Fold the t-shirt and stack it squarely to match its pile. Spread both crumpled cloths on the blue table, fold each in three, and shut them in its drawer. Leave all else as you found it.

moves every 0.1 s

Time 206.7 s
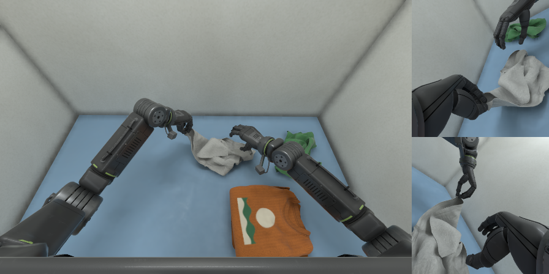C555 R530641344469588537443452567050t513508605i517570605m503571605r489571603l477572592e599610251 L480638353503600503431504428000t514465603i518453605m504453604r489458602l477456592e422611275 E500554

R506490491502499502500 L484475496505496495500
R506490490502498502500 L482472496506496494500
R504490490503498502500 L482469496507496494500
R502490490503498503500 L482468496507496494500
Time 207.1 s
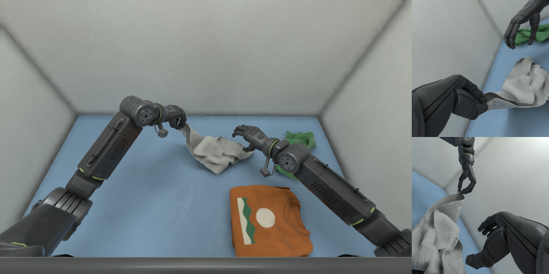C555 R531638341466586539443449564050t513508605i517570605m503571605r489571603l477572592e603607249 L475629353509599510435513425000t513465603i518453605m504453604r489458602l477456592e417610272 E500554

R501491490503498503500 L481467496508495494500
R500492490503497503500 L481466496509495493500
R498493490503497503500 L481466495511494493500
R497493490504497504500 L482465495511495493500
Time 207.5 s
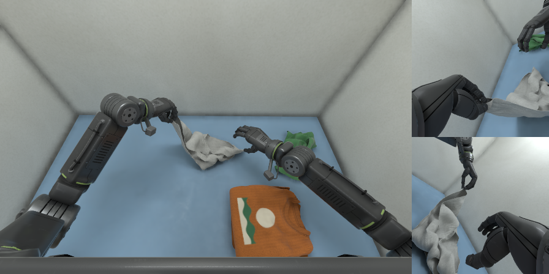C555 R532636338463583541443445561050t513508605i517570605m503571605r489571603l477572592e606605248 L470619352515597520440525424000t513465603i518453605m504453604r489458602l477456592e412610268 E500554

R495492490504497504500 L482465495511494493500
R494493490504497504500 L482463496511495493500
R492493491503497503500 L482463496511494493500
R491494491503497503500 L482462496511495493500
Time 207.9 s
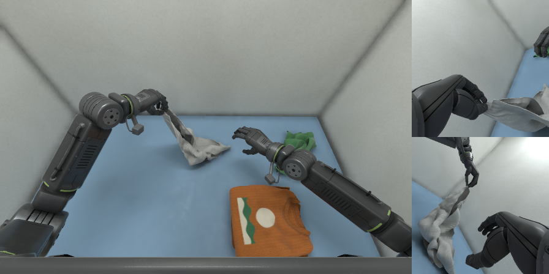C555 R530634336458580543444440557050t513508605i517570605m503571605r489571603l477572592e608602248 L464607352521592533447539424000t513465603i518453605m504453604r489458602l477456592e408609264 E500554

R489493491503497503500 L482462495511495493500
R488493491504497504500 L482461495512495493500
R486494491504497504500 L483461495512494493500
R485495492504497504500 L483460496511494493500e497502494
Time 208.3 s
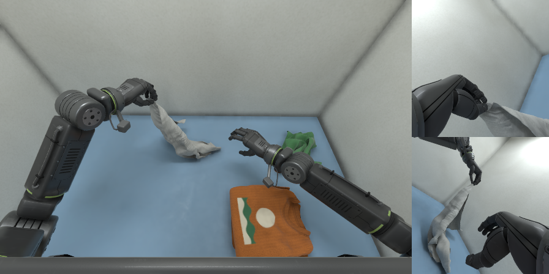C555 R526632333454577544444436553050t513508605i517570605m503571605r489571603l477572592e609602248 L459594351525585545455552427000t513465603i518453605m504453605r489458602l477456592e404609260 E500554

R484496492503497503500 L483460496511494493500
R483496493503497503500 L484462496510495493500
R483496493503497503500 L486465496510496494500
R484497494503497503500 L487469497508496495500
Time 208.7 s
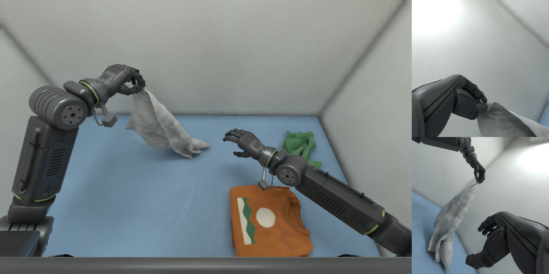C555 R521630331449573545445432549050t513508605i517570605m503571605r489571603l477572592e607603248 L454582350529578556464563431000t513465603i518453605m504453605r489458602l477456592e404609259 E500554

R486497495 L490473497507497496500
R489498496502498502500 L491477498506497496500
R491499496 L494482498505498497500
R494499497501499501500 L496487498504498498500
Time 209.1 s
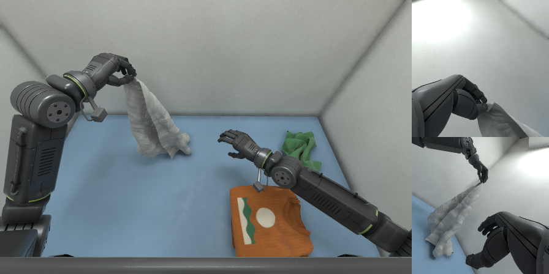C555 R517630330447571546445430546050t513508605i517570605m503571605r489571603l477572592e606604249 L450574350530572563469569435000t513465603i518453605m504453605r489458602l477456592e403608259 E500554

R496499498 L498493498
hold
hold
hold
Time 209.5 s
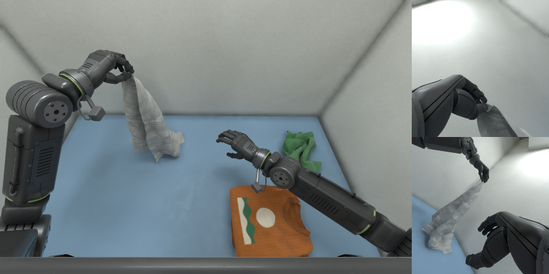C555 R516629330446571546446429545050t513508605i517570605m503571605r489571603l477572592e606605249 L450572350530571564470571436000t513465603i518453605m504453605r489458602l477456592e403608259 E500554

hold
hold
hold
hold
